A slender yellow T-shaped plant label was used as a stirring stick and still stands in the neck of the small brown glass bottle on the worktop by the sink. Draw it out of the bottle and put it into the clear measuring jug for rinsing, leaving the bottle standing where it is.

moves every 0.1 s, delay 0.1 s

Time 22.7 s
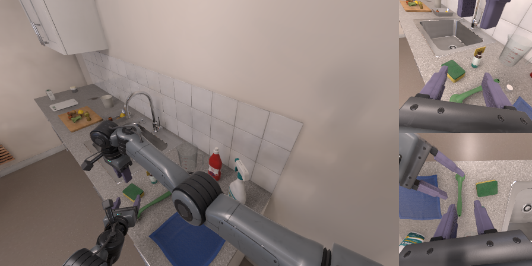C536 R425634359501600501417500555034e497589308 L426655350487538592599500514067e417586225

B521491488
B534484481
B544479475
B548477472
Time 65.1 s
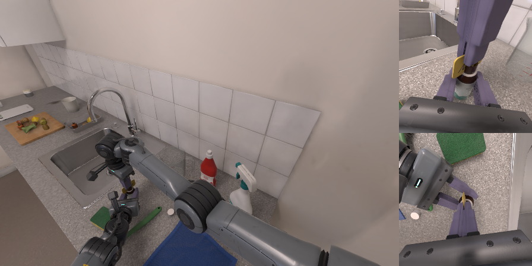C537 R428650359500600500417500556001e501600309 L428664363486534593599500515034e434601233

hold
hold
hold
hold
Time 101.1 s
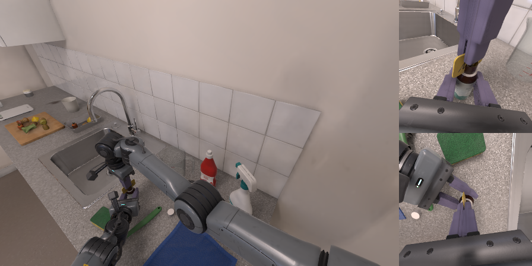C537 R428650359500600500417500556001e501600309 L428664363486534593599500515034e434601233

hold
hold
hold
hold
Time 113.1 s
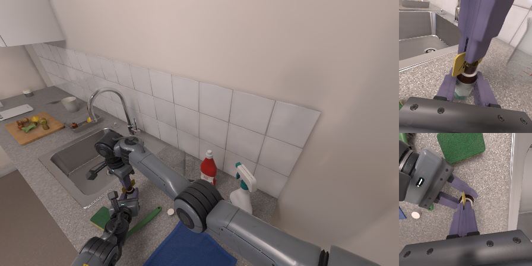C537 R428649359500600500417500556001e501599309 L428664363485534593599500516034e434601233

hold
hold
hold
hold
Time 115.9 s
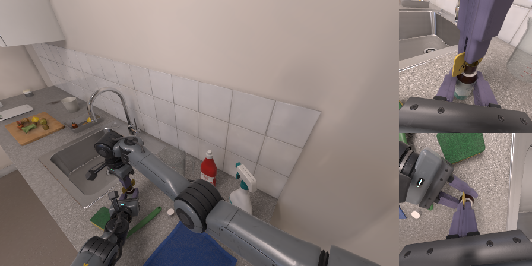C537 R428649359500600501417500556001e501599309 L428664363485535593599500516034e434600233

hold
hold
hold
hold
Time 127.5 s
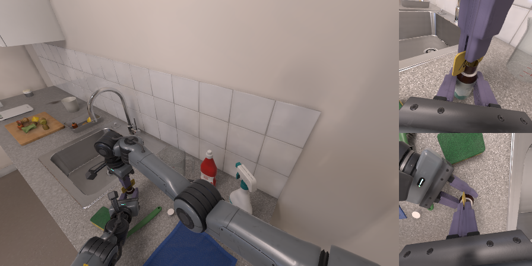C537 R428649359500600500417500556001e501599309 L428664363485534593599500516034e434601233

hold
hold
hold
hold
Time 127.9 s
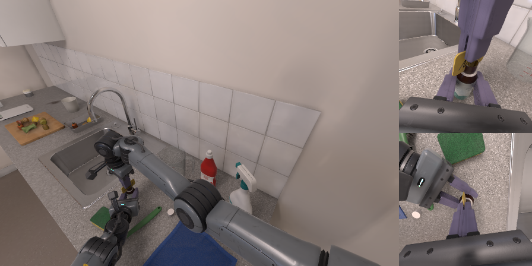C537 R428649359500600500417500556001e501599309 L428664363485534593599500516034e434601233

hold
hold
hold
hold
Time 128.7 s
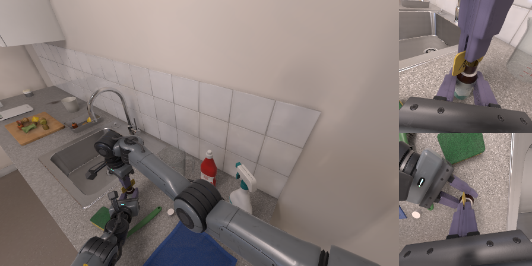C537 R428649359500600500417500556001e501599309 L428664363485534593599500516034e434601233

hold
hold
hold
hold
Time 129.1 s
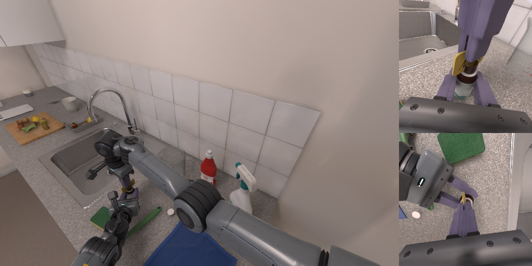C537 R428649359500600500417500556001e501599309 L428664363485534593599500516034e434601233

hold
hold
hold
hold
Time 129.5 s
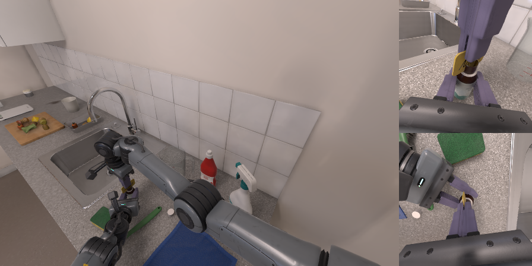C537 R428649359500600500417500556001e501599309 L428664363485534593599500516034e434601233

hold
hold
hold
hold
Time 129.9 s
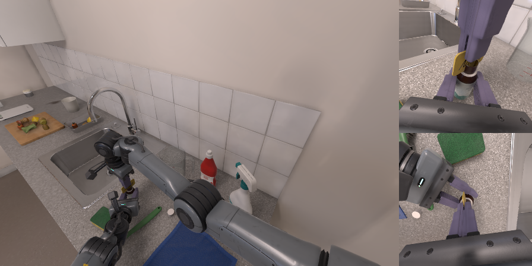C537 R428649359500600500417500556001e501599309 L428664363485534593599500516034e434601233

hold
hold
hold
hold
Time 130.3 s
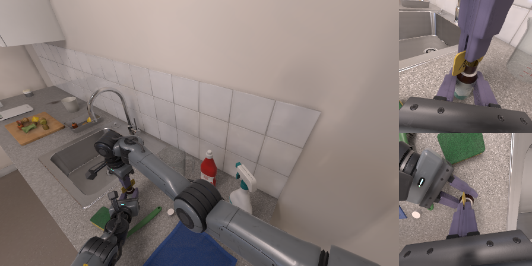C537 R428649359500600500417500556001e501599309 L428664363485534593599500516034e434601233

hold
hold
hold
hold
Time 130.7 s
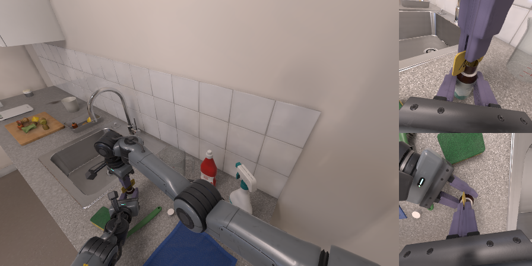C537 R428649359500600500417500556001e501599309 L428664363485534593599500516034e434601233

hold
hold
hold
hold
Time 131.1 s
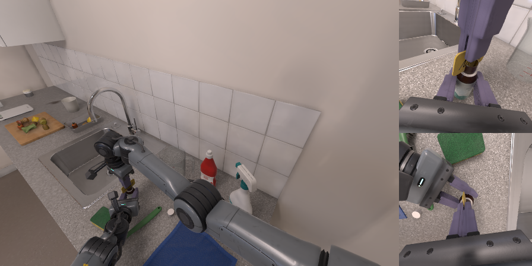C537 R428649359500600500417500556001e501599309 L428664363485534593599500516034e434601233

hold
hold
hold
hold
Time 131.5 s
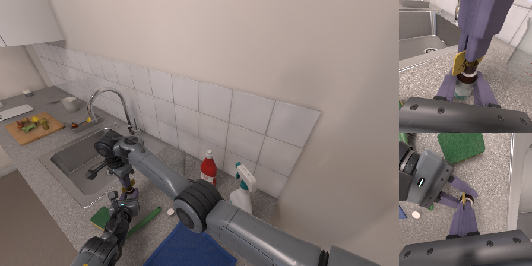C537 R428649359500600500417500556001e501599309 L428664363485534593599500516034e434601233

hold
hold
hold
hold
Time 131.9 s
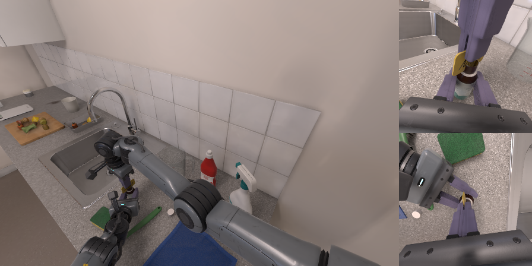C537 R428649359500600500417500556001e501599309 L428664363485534593599500516034e434601233

hold
hold
hold
hold
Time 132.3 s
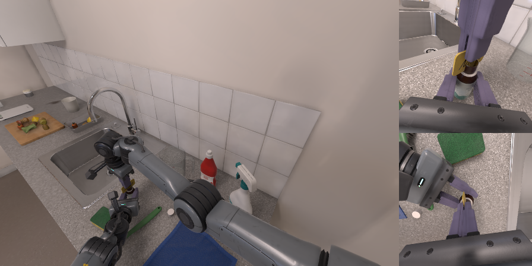C537 R428649359500600500417500556001e501599309 L428664363485534593599500516034e434601233

hold
R500486500
hold
hold
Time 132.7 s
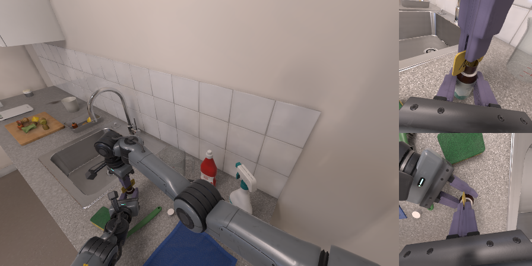C537 R428649359500600500417500556001e501599309 L428664363485534593599500516034e434601233

hold
hold
hold
hold
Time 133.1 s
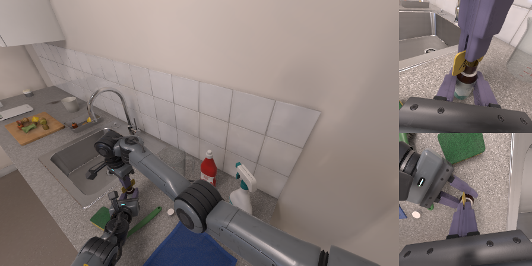C537 R428649359500600500417500556001e501600309 L428664363485534593599500516034e434601233

hold
hold
hold
hold
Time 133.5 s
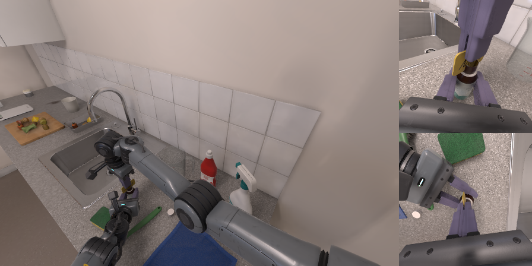C537 R428649359500600500417500556001e501600309 L428664363485534593599500516034e434601233

hold
hold
hold
hold
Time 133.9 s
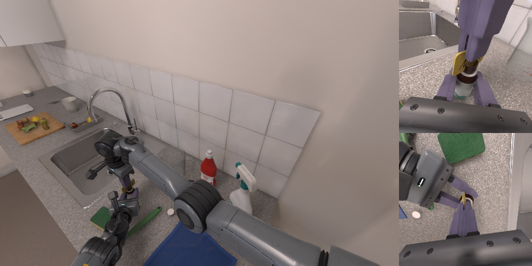C537 R428649359500600500417500556001e501600309 L428664363485534593599500516034e434601233

hold
hold
hold
hold
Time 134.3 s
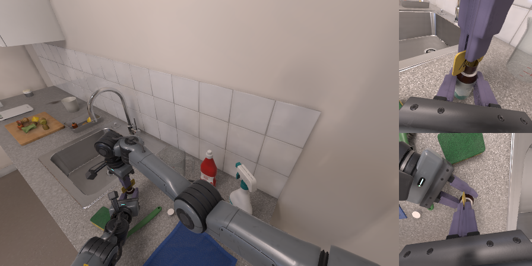C537 R428649359500600500417500556001e501600309 L428664363485534593599500516034e434601233

hold
hold
hold
hold
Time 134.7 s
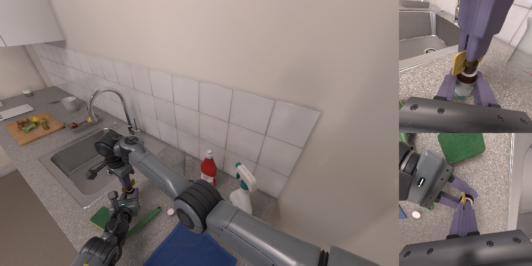C537 R428649359500600500417500556001e501600309 L428664363485534593599500516034e434601233

hold
hold
hold
hold
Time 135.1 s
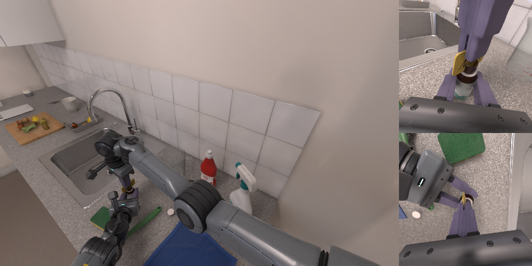C537 R428649359500600500417500556001e501600309 L428664363485534593599500516034e434601233

hold
hold
hold
hold
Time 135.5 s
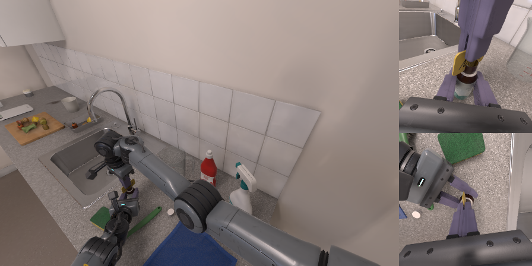C537 R428649359500600500417500556001e501600309 L428664363485534593599500516034e434601233

hold
hold
hold
hold
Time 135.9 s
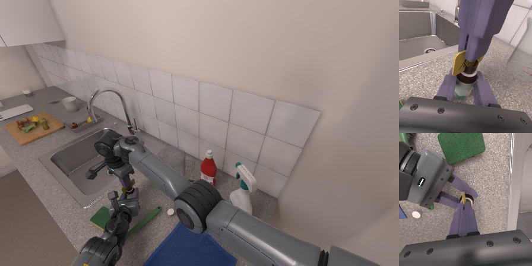C537 R428649359500600500417500556001e501600309 L428664363485534593599500516034e434601233

hold
hold
hold
hold
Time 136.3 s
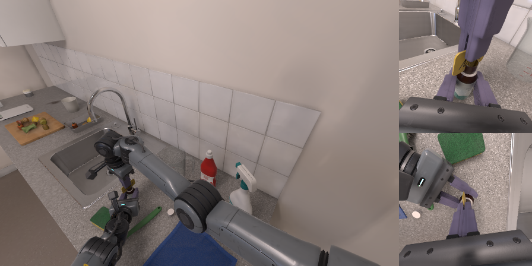C537 R428649359500600500417500556001e501600309 L428664363485534593599500516034e434601233

hold
hold
hold
hold
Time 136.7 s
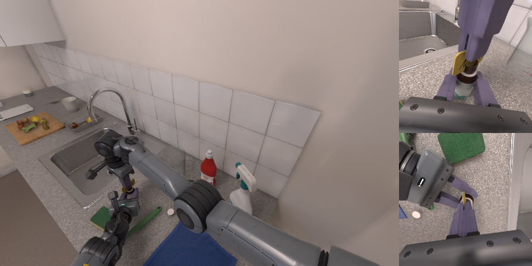C537 R428649359500600500417500556001e501600309 L428664363485534593599500516034e434601233

hold
hold
hold
hold
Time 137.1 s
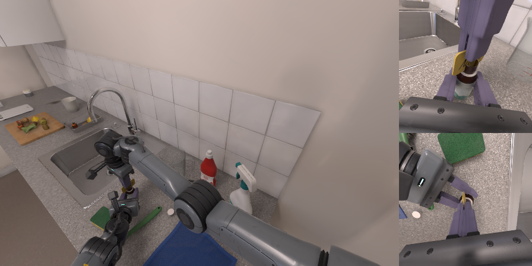C537 R428649359500600500417500556001e501600309 L428664363485534593599500516034e434601233

hold
hold
hold
hold
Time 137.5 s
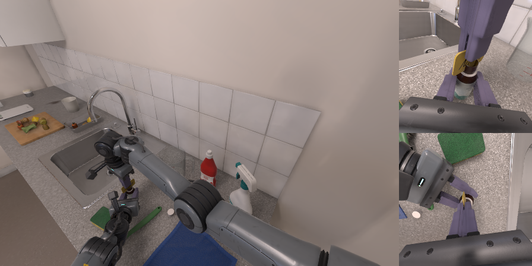C537 R428649359500600500417500556001e501600309 L428664363485534593599500516034e434601233

hold
hold
hold
hold
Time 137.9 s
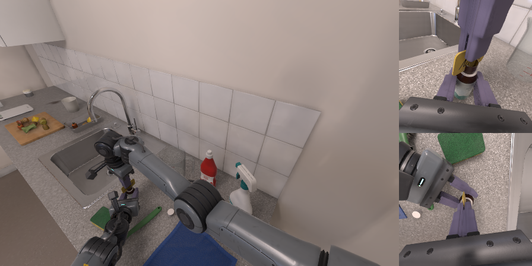C537 R428649359500600500417500556001e501600309 L428664363485534593599500516034e434601233

hold
hold
hold
hold
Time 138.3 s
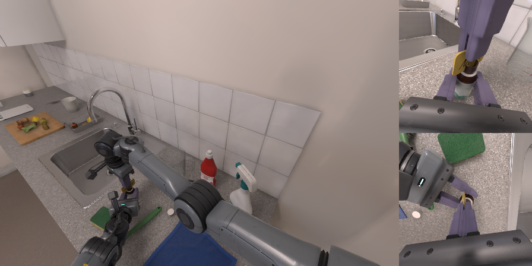C537 R428649359500600500417500556001e501600309 L428664363485534593599500516034e434601233

hold
R499486500
hold
hold
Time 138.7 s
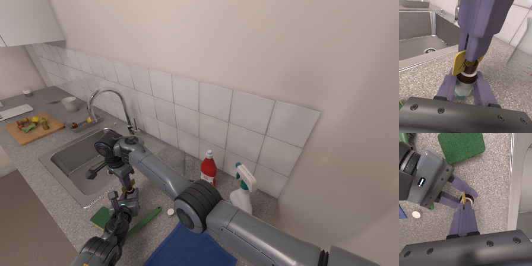C537 R428649359500600500417500556001e501599309 L428664363485534593599500516034e434601233

hold
hold
hold
hold
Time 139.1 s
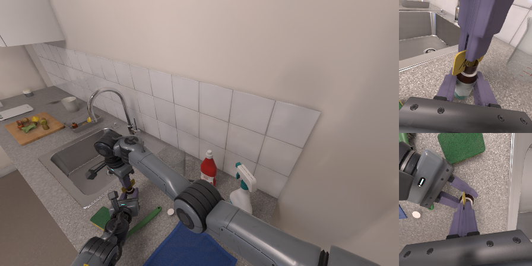C537 R428649359500600500417500556001e501599309 L428664363485534593599500516034e434601233

hold
hold
hold
hold
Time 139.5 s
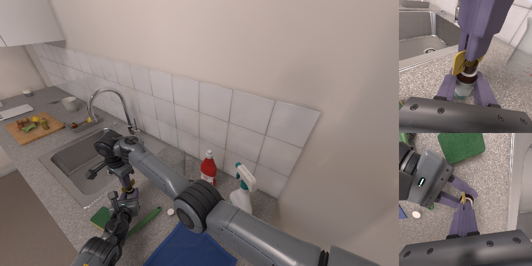C537 R428649359500600500417500556001e501599309 L428664363485534593599500516034e434601233

hold
hold
hold
hold
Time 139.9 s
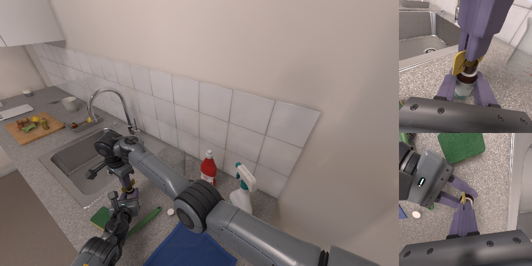C537 R428649359500600500417500556001e501599309 L428664363485534593599500516034e434601233

hold
hold
hold
hold
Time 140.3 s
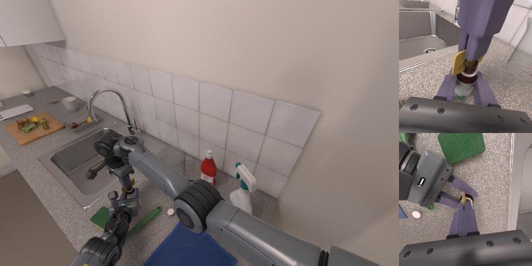C537 R428649359500600500417500556001e501599309 L428664363485534593599500516034e434601233

hold
hold
hold
hold
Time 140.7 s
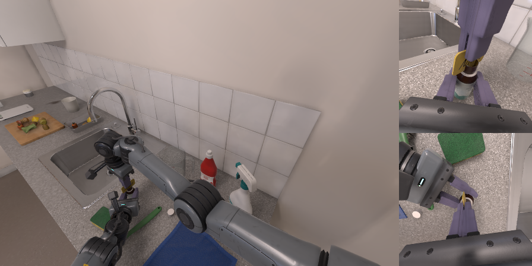C537 R428649359500600500417500556001e501599309 L428664363485534593599500516034e434601233

hold
hold
hold
hold
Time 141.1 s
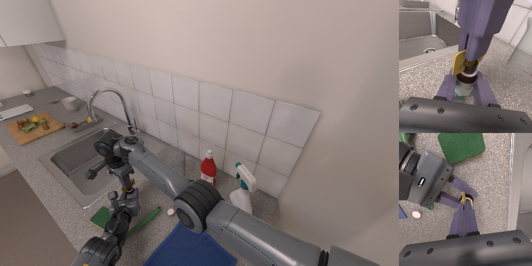C537 R428649359500600500417500556001e501599309 L428664363485534593599500516034e434601233

hold
hold
hold
hold
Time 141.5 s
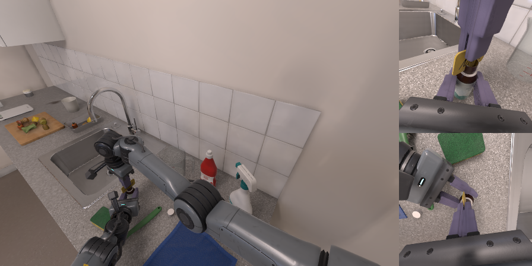C537 R428649359500600500417500556001e501599309 L428664363485534593599500516034e434601233

hold
hold
hold
hold
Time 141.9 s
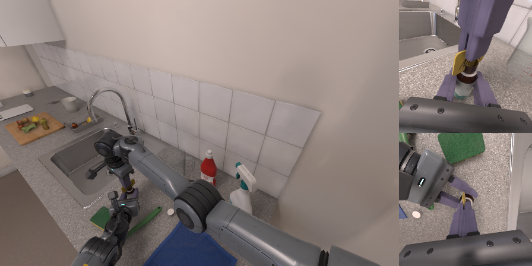C537 R428649359500600500417500556001e501599309 L428664363485534593599500516034e434601233

hold
hold
hold
hold
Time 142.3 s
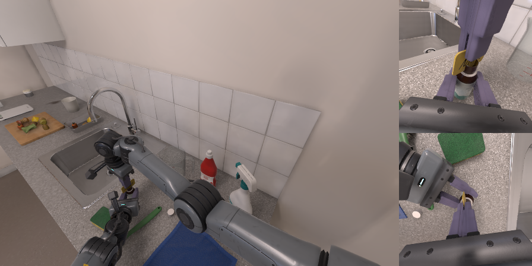C537 R428649359500600500417500556001e501599309 L428664363485534593599500516034e434601233

hold
hold
hold
hold
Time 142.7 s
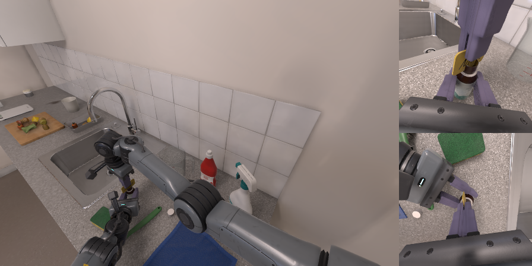C537 R428648359500600500417500556001e501599309 L428664363485534593599500516034e434601233

hold
hold
hold
hold
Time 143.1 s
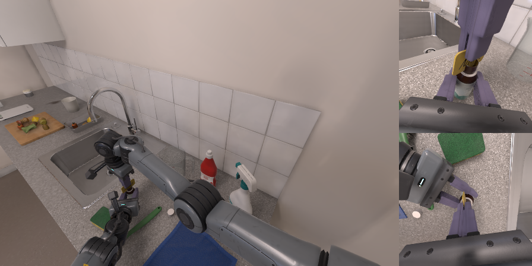C537 R428648359500600500417500556001e501599309 L428664363485534593599500516034e434601233

hold
hold
hold
hold
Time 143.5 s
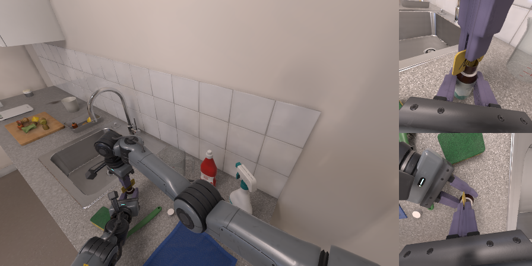C537 R428648359500600500417500556001e501599309 L428664363485534593599500516034e434601233

hold
hold
hold
hold
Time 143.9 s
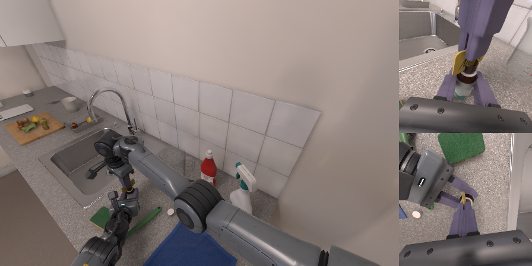C537 R428648359500600500417500556001e501599309 L428664363485534593599500516034e434601233

hold
hold
hold
hold
